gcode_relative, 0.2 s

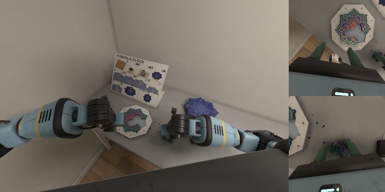R 389 -183 29, 32 -2 -95, -5 -100 1, 59. L 419 90 133, 32 -4 -95, -10 -99 1, 71. Base. Head -9 46. Camera 147 -12 595, 69 -10 -72, -15 -99 0

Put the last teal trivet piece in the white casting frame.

T1 G91 G1 X0.2 Y0.0 Z-5.5
